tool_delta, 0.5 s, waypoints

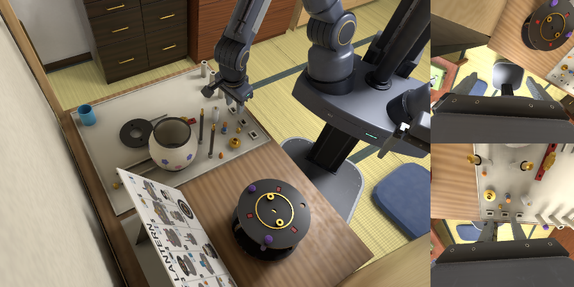R 107 702 648, 15 98 13, -67 0 74, 37. L 445 522 334, 0 100 0, -83 0 55, 110. Base. Camera 861, 5 81 58, 100 -7 0

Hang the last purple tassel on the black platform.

R410648543500499501500 L500500500500500500500 B500500500
